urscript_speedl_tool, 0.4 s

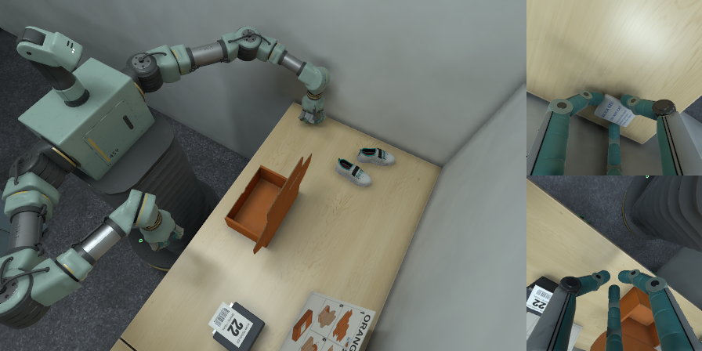R -324 917 276, 0 100 0, 42 0 91, 15, tips 0 -16 147, 13 8 147, -13 8 147. L 162 1085 843, 0 100 0, -86 0 -51, 42, tips 0 19 145, 23 -14 145, -36 -21 146. Base. Camera 1111, -3 88 47, 100 4 0

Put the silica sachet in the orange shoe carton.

speedl(in_tool([0.001, 0.000, 0.000, 0.00, 0.00, 0.00]), a=5) # right
rq_move(228) # right
set_thumb([0.000, 0.000, 0.000]) # right
set_index([0.000, 0.000, 0.000]) # right
set_middle([0.000, 0.000, 0.000]) # right
speedl(in_tool([0.072, 0.116, -0.155, 0.00, -0.01, 0.58]), a=5) # left
rq_move(207) # left
set_thumb([0.000, 0.000, 0.000]) # left
set_index([0.000, 0.000, 0.000]) # left
set_middle([0.001, 0.003, -0.002]) # left
set_base([0.000, 0.000, 0.000])
